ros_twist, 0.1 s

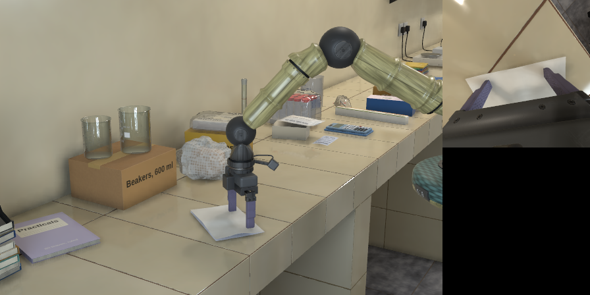R 621 -119 14, 0 1 -100, -15 99 1, 110. Camera 972 1326 638, -20 -94 -28, -98 21 -1

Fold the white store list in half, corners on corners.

twist: {linear: {x: 0.000, y: 0.000, z: 0.000}, angular: {x: 0.00, y: 0.00, z: 0.00}}
gripper: {position: 0.110}
